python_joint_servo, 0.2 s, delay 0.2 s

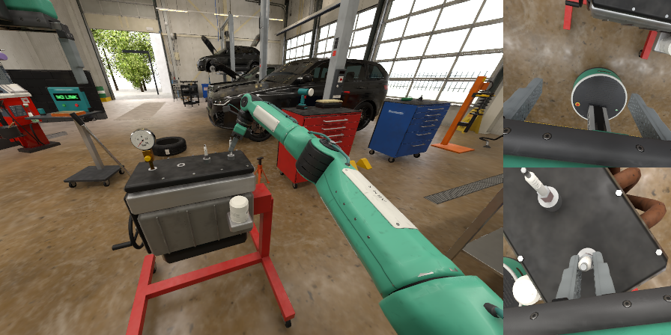R joints 99 13 -74 28 99 -90 -49, 849 -171 55, 17 40 -90, 92 -40 0, 16. L joints 148 16 -134 50 144 -111 22, 614 236 336, 0 0 -100, 0 -100 0, 110. Torso joints 446. Camera 142 -29 335, 84 -28 -47, -32 -95 0
right.servo_j([1.734, 0.235, -1.296, 0.493, 1.722, -1.564, -0.858])
right.gripper.move(0.016)
left.servo_j([2.578, 0.285, -2.347, 0.869, 2.510, -1.945, 0.376])
left.gripper.move(0.110)
torso.move(0.446)

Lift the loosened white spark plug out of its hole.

right.servo_j([1.754, 0.226, -1.270, 0.459, 1.733, -1.579, -0.712])
right.gripper.move(0.000)
left.servo_j([2.578, 0.285, -2.346, 0.869, 2.510, -1.945, 0.377])
